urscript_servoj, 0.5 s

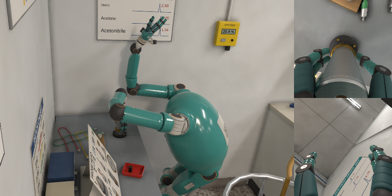R joints 120 12 5 98 -3 26 54, 273 -92 1555, -54 4 84, -33 -93 -17, 126, tips 0 -75 146, 12 74 147, -12 74 147. L joints 129 55 -84 112 -75 84 35, 440 61 876, -1 2 -100, 65 -76 -2, 64, tips 0 42 146, 12 -40 147, -12 -40 147. Torso joints 348. Base. Camera 50 1701 1872, 13 -90 -42, -98 -17 8
servoj([2.0874, 0.2027, 0.0822, 1.7018, -0.0479, 0.4542, 0.9340]) # right
rq_move(0) # right
set_thumb([0.000, -0.075, 0.146]) # right
set_index([0.012, 0.074, 0.147]) # right
set_middle([-0.012, 0.074, 0.147]) # right
servoj([2.2496, 0.9591, -1.4651, 1.9598, -1.3151, 1.4734, 0.6047]) # left
rq_move(125) # left
set_thumb([0.000, 0.042, 0.146]) # left
set_index([0.012, -0.040, 0.147]) # left
set_middle([-0.012, -0.040, 0.147]) # left
set_torso([0.348])
set_base([0.000, 0.000, 0.0000])

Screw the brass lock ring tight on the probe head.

servoj([2.3174, 0.9798, -1.5555, 1.9622, -1.2675, 1.3908, 1.7488]) # left
set_thumb([0.000, 0.041, 0.146]) # left
